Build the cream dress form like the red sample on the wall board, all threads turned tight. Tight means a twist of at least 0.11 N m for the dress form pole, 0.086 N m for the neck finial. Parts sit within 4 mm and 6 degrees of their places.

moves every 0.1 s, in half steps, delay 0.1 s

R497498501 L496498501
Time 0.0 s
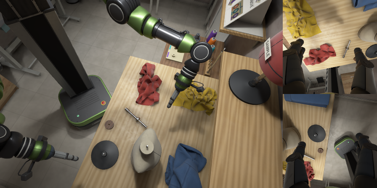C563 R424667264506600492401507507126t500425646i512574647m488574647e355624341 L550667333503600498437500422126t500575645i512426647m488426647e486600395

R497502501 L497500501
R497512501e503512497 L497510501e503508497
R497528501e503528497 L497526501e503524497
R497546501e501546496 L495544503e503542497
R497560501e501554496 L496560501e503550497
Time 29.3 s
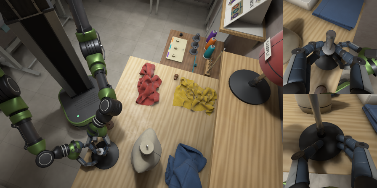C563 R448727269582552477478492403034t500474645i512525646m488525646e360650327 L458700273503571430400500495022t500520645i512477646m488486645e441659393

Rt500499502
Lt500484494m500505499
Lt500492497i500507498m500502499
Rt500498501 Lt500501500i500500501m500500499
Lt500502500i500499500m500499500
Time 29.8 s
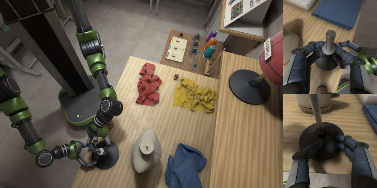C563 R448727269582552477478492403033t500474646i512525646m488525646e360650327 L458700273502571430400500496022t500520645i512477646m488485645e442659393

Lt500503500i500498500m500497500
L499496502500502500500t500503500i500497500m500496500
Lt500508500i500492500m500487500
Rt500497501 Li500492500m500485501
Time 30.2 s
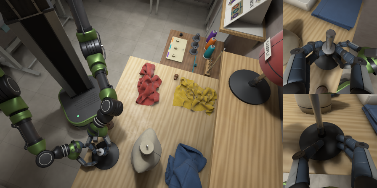C563 R448727268582552477478491403033t500475646i512525646m488525646e360650327 L458700273502571429400500497028t500523645i512474647m488483645e442659393

Li500495500m500485501
Lt500503500i500501500m500492500
Ri500501500 Li500503500m500499500
R494506506t500487500i500509500m500508500 L500498506m500502500
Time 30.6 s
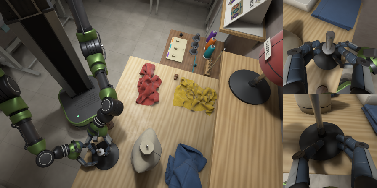C563 R448727268582552476478491403033t500475646i512525646m488525646e360650327 L458699273502571429400500498046t500530645i512467647m488467646e442659393

R489492507t500476499i500517500m500517500 L499488515m500503500
R482460509t500470498i500518500m500518500 L500470532
R470418513498500499500t500471498i500513500 L497446554501500498500
R466372508498498493500t500490499 L500438571498506487500
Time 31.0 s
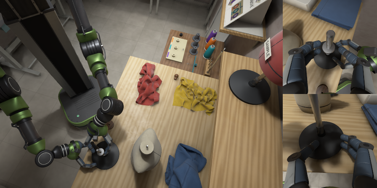C563 R447726269581553476478491403065t500456645i512538647m488539647e358653330 L458698274502571430400500498045t500531645i512470647m488469646e441660394

R465346503498496487500t500504501 L503442581494514466500
R480332498500496481500t500509501 L507466574492524449500
R499330496499494477500t500508501 L510492560490530436500
R525332502501494473500 L506514544490534429500
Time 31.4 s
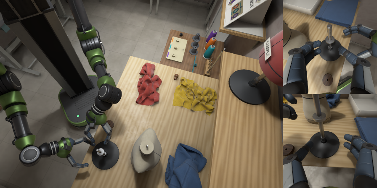C563 R443706269584549477478491403078t500449645i512545647m488544646e351660339 L458690285507569428401512503044t500531645i512470647m488470646e438664403

R547338509499496470500 L502528532489534425500
R570344523500498468500 L494538525487536424500
R587354535500502468500 L489544522487536424500
R604366543500504468500 L485548518487534424500
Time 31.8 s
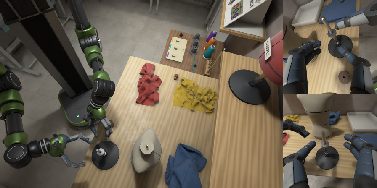C563 R448681269591537479479495402074t500454645i512545647m488544646e351660340 L460693290518560422414549518044t500531645i512470647m488470646e434666411

R616378545499508470500 L482552515487534424500
R630394539499508472500 L480556515488534422500
R643410533498510474500 L479558514487534424500
R650436518499508478500 L476558515488532427500
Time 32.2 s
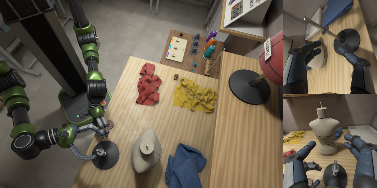C563 R465661275594522476476498403074t500454645i512545647m488544646e357659341 L458700292524545414444579526044t500531645i512470647m488470646e430668419

R651460502499506483500 L476558515489530431500
R630482490 L479554518490524442500
R600496485 L484544518493518458500
R563502489 L489528515494512473500
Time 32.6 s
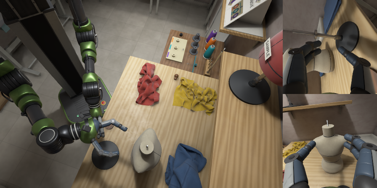C563 R488653277595513472472500404074t500454645i512545647m488544646e369652337 L454709294524531408481594527044t500531645i512470647m488470646e427669426

R532502494 L492516510
hold
hold
hold
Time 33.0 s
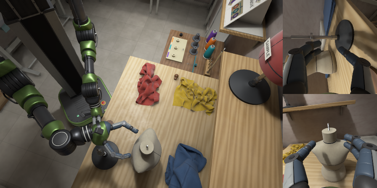C563 R496653275595512472472500404074t500454645i512545647m488544646e375647334 L453712296522526406494596526044t500531645i512470647m488470646e426669428

hold
R509500499t500505500i500495500m500495500
R520500496500502500500
R541502490t500501500i500499500m500499500
